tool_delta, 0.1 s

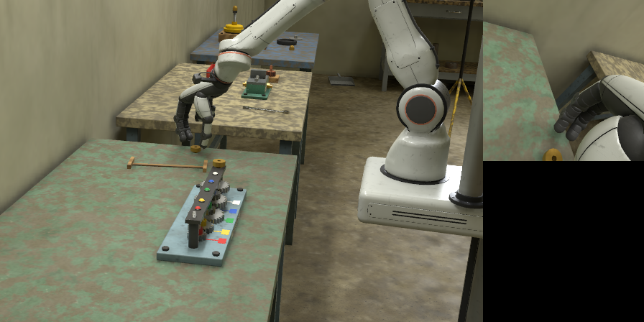R -107 586 1920, -1 100 -1, -65 0 76, 58, tips 21 26 176, 34 106 178, 9 106 178, -14 57 94, -30 55 85. Base. Camera 628, 2 32 95, 100 -5 0

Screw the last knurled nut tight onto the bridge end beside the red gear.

R500499510500500500494t500506500i500494500m500495500l500500500 B500500500
